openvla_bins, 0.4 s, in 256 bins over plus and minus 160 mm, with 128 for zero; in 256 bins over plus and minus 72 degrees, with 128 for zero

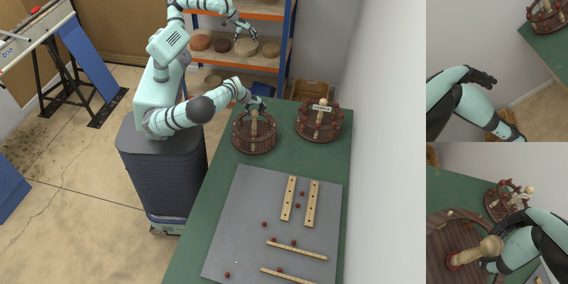R 181 -128 1387, 7 67 74, 96 -25 13, 36, tips 13 15 104, 20 63 105, 6 64 105. L 160 -514 1593, 8 66 75, -99 -3 13, 81, tips 13 10 103, 18 -89 104, 3 -90 105. Base. Camera 2014, -8 -66 -75

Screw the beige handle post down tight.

128 129 127 126 109 106 48 128 133 127 128 126 128 128 126 128 128 128 128 128 128 128 255 128 128 128 128 128 128 128 128 128 128 128 128
